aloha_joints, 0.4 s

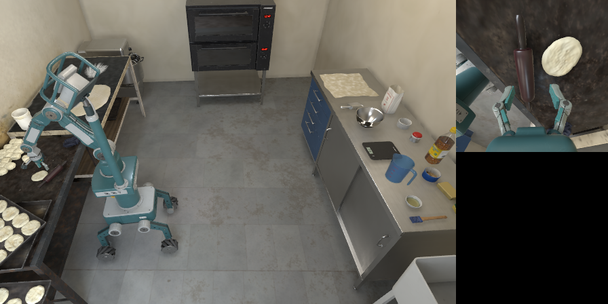R joints 3 22 117 0 40 115, 457 -18 100, 1 0 -100, 89 -46 1, 55. Base. Camera -604 1354 1457, -9 -71 -70, -99 12 0
[0.044, 0.392, 2.047, 0.004, 0.691, 2.001, 0.79, 0.000, 0.000, 0.000]

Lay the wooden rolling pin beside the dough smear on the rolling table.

[0.069, 0.430, 2.124, 0.002, 0.576, 1.978, 1.00, 0.000, 0.000, -0.001]
